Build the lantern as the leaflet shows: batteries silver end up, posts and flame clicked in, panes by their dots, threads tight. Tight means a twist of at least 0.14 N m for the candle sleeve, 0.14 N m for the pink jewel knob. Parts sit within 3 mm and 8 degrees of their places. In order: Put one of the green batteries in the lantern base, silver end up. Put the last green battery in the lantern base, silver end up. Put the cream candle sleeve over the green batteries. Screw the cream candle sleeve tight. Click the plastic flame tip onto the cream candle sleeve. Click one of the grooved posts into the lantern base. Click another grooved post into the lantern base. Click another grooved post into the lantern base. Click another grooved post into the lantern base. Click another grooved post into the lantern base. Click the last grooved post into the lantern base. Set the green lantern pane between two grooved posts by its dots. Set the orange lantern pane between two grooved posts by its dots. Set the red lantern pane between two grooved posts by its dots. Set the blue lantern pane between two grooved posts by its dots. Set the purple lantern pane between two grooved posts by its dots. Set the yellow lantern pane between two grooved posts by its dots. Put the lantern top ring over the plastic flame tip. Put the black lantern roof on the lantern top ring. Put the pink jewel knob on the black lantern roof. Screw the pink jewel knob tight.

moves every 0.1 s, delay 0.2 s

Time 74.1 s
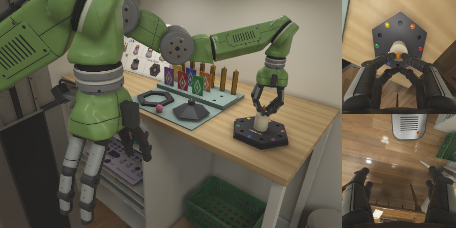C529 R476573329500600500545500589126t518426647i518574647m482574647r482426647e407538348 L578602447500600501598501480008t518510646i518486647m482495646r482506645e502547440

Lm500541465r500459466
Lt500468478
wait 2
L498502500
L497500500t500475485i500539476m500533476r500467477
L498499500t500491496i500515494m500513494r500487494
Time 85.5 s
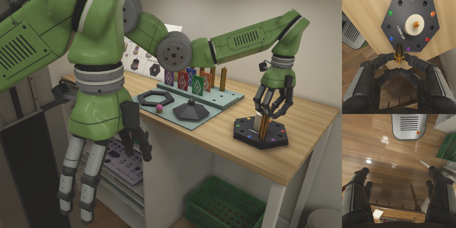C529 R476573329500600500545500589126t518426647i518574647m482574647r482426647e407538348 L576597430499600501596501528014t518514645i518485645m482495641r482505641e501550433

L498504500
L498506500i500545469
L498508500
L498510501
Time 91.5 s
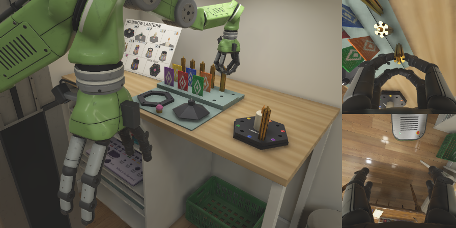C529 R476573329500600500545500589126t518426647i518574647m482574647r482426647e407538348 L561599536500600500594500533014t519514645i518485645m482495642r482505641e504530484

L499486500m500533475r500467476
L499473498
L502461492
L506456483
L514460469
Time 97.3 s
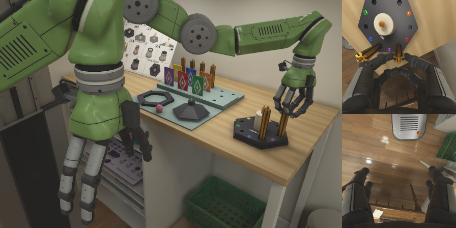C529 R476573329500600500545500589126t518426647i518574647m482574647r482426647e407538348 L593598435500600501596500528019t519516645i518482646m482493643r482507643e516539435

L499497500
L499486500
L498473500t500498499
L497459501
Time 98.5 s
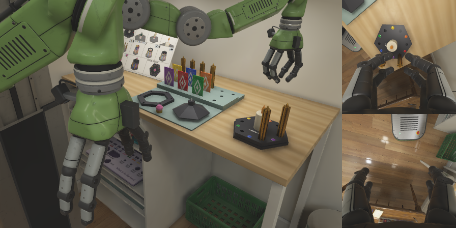C529 R476573329500600500545500589126t518426647i518574647m482574647r482426647e407538348 L583576462500600500596500529027t519521646i518478647m482479646r482520646e510536447

L479506556
L478506556500499500500
L479505556
L479505556501499500500
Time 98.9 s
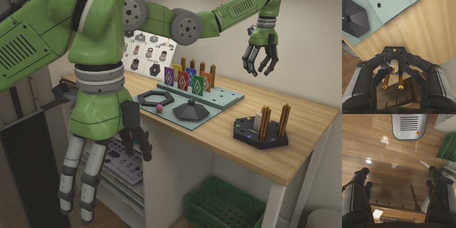C529 R476573329500600500545500589126t518426647i518574647m482574647r482426647e407538348 L573579486500600500595500530028t519521646i518478647m482478647r482521647e504537458

L479505556501499500500
L479506556
L479505555501499500500
L479505555
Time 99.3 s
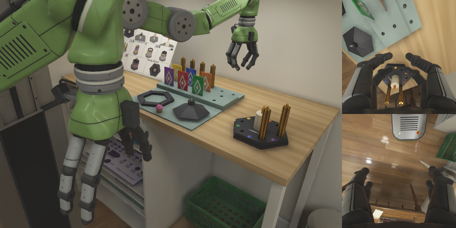C529 R476573329500600500545500589126t518426647i518574647m482574647r482426647e407538348 L564582511500600500595500531028t519521646i518478647m482478647r482521647e501537469

L479505555500499500500
L480506554
L481507550501499499500
L485508537
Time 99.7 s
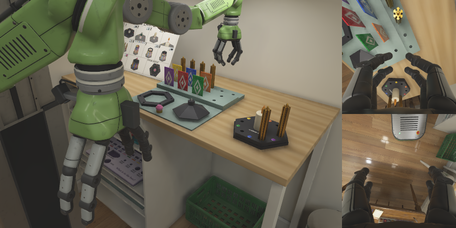C529 R476573329500600500545500589126t518426647i518574647m482574647r482426647e407538348 L555585534499600499595501532028t519521646i518478647m482478647r482521647e500532482

L491508523
L495505510
hold
hold
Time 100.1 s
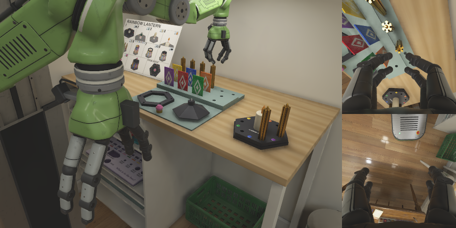C529 R476573329500600500545500589126t518426647i518574647m482574647r482426647e407538348 L550589546500600499595500533028t519521646i518478647m482478647r482521647e499528489

hold
hold
hold
L499505500
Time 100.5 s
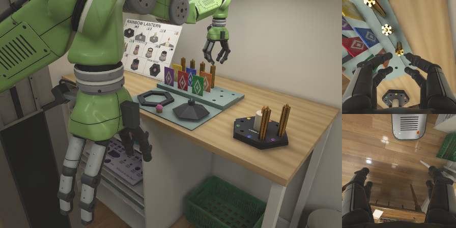C529 R476573329500600500545500589126t518426647i518574647m482574647r482426647e407538348 L550589546500600500595500533028t519521646i518478647m482478647r482521647e498529488

L499512500
L499516500
L499515499
L499513499
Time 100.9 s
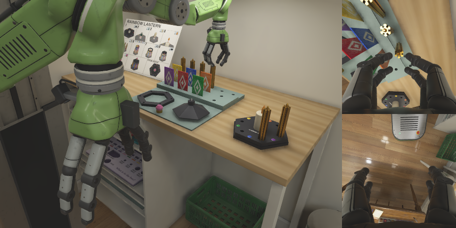C529 R476573329500600500545500589126t518426647i518574647m482574647r482426647e407538348 L550594546500600500595500533028t519521646i518478647m482478647r482521647e499529489

L499509499t500498500i500503500m500504500r500497500
L498506499t500492500i500509500m500509500r500491500
L498504500t500497499i500506498m500506498r500494498
Lt500485494i500522491m500522491r500478491
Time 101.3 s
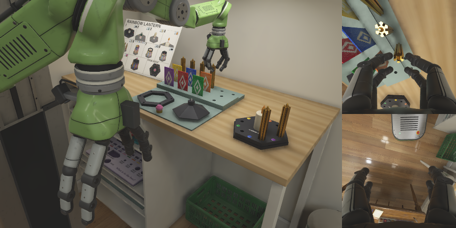C529 R476573329500600500545500589126t518426647i518574647m482574647r482426647e407538348 L550599546500600500595500533019t519517647i518482647m482483647r482517647e499530489

Lt499474486i500537478m500536478r500464478
Lt499466479i500545468m500541470r500460470
L499499499t500467480i500544469m500534475r500466475
Li500545469m500534475
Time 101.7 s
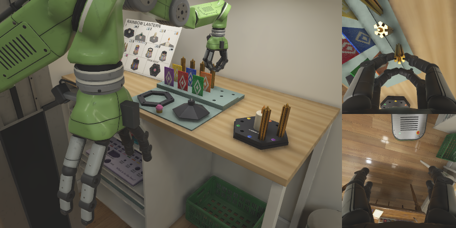C529 R476573329500600500545500589126t518426647i518574647m482574647r482426647e407538348 L550599546500600500594500533014t518515645i518485645m482495641r482505641e499530489

hold
hold
hold
hold
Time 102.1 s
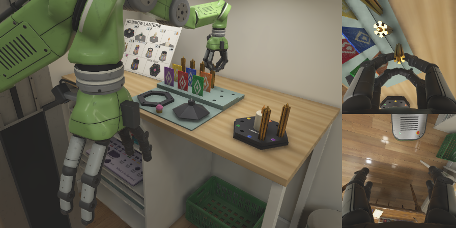C529 R476573329500600500545500589126t518426647i518574647m482574647r482426647e407538348 L550599546500600500594500533014t519515645i518485645m482495642r482505641e499530489

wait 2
L499486499
L499472498500501500500
L502460492500507500500
L505456483500513500500
L513463468500516500500
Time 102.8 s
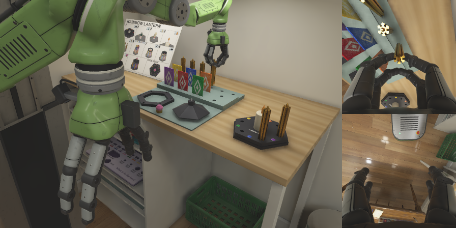C529 R476573329500600500545500589126t518426647i518574647m482574647r482426647e407538348 L551589545500600500596500529014t519515645i518485645m482495642r482505641e499529488

L519477453499517501500
L520489444499516501500
L517497441499514501500
L510501439499514501500
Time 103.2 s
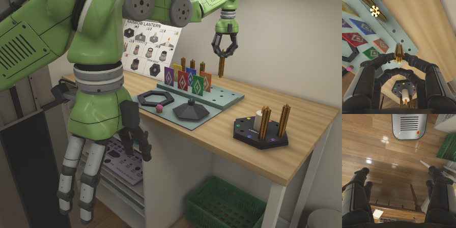C529 R476573329500600500545500589126t518426647i518574647m482574647r482426647e407538348 L559578528501600501600499505014t519515645i518485645m482495642r482505641e501531478

L504502437500515500500
L499501437499516500500
L497501438499516501500
L495501437499516501500
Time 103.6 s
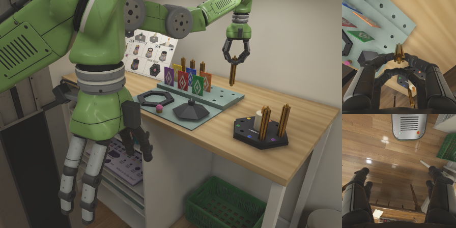C529 R476573329500600500545500589126t518426647i518574647m482574647r482426647e407538348 L563579498501600501598500481014t519515645i518485645m482495642r482505641e498537463

L493502437499516500500
L492503438499516500500
L491504438499516501500
L491506439499518501500
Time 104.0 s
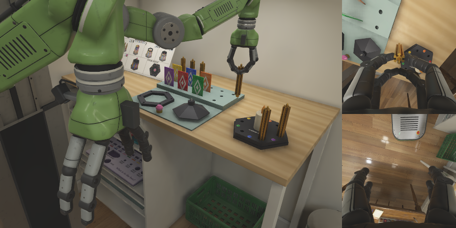C529 R476573329500600500545500589126t518426647i518574647m482574647r482426647e407538348 L562580475501600501592499461014t519515645i518485645m482495642r482505641e492541450

L491509441499519501500
L492514449499516500500
L494518459500512500500
Re500501500 L496520474499509500500e492504491
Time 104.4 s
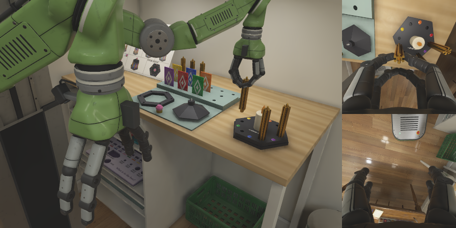C529 R476573329500600500545500589126t518426647i518574647m482574647r482426647e407538348 L559584451500600501579500439014t519515645i518485645m482495642r482505641e486544441

L497520486499506500500
L498512494499503500500
hold
L499499500
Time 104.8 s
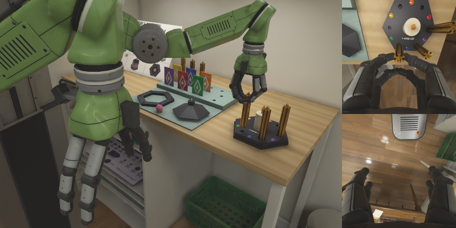C529 R476573329500600500545500589126t518426647i518574647m482574647r482426647e407538348 L559592443500600500573500432014t519515645i518485645m482495642r482505641e484547438

hold
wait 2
L498501500501501499500
L497503501502502499500
L497504501
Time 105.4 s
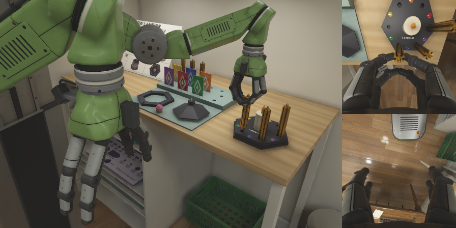C529 R476573329500600500545500589126t518426647i518574647m482574647r482426647e407538348 L559593443500600500573500431014t519515645i518485645m482495642r482505641e483547438

L497504500
L498503500
L499503500
L499503500
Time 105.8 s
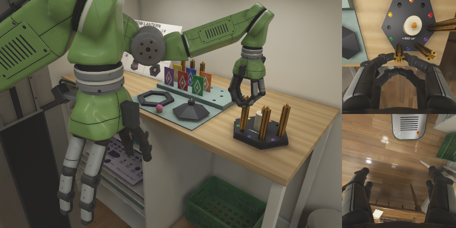C529 R476573329500600500545500589126t518426647i518574647m482574647r482426647e407538348 L558594443500600501572501430014t519515645i518485645m482495642r482505641e482548438

L499503500
hold
hold
hold
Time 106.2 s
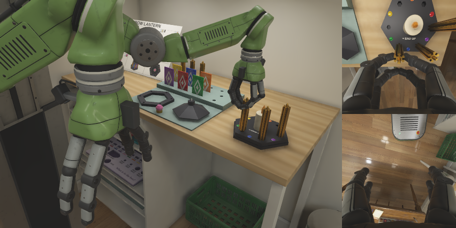C529 R476573329500600500545500589126t518426647i518574647m482574647r482426647e407538348 L558596443500600502572501430014t519515645i518485645m482495642r482505641e482548438

L498502500
L498504500
L499505500
L499504500
L498506500
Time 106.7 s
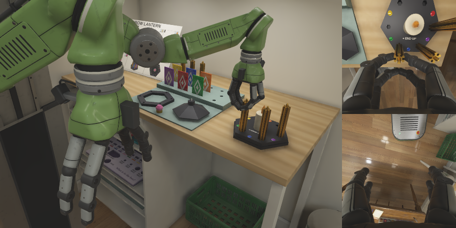C529 R476573329500600500545500589126t518426647i518574647m482574647r482426647e407538348 L558597443501600502572501430014t519514645i518485645m482495642r482505641e482549438

L498508500
L498510500
L498511500
hold
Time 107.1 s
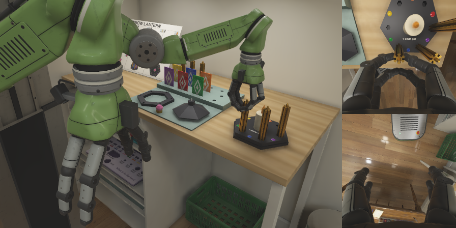C529 R476573329500600500545500589126t518426647i518574647m482574647r482426647e407538348 L558598443502600502572500431013t519514644i518485645m482495642r482505641e482550438

L498510499
hold
hold
L498505500
L498501500t500476488i500537479m500527483r500473483
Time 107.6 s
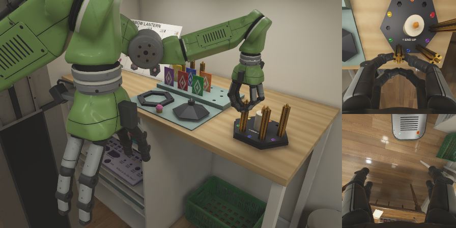C529 R476573329500600500545500589126t518426647i518574647m482574647r482426647e407538348 L558598443502600503572500431013t519514644i518485645m482495642r482505641e482550438

L498500499t500491496i500514495m500510495r500490495
L498500499t500501500i500500501m500500501r500500501
L498500499i500499500m500499500r500501500
Lt500501500i500499500m500499500r500501500
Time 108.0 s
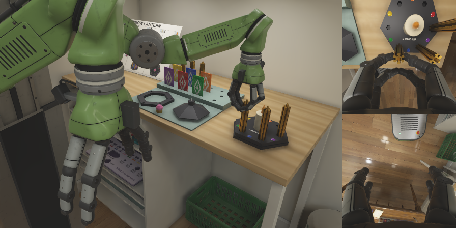C529 R476573329500600500545500589126t518426647i518574647m482574647r482426647e407538348 L558598443501600502572501430017t519516645i518483646m482494643r482506643e482549438

Lt500501500i500499499m500499499r500501499
hold
Lt500501499
hold
Li500501500
L498499501t500499500
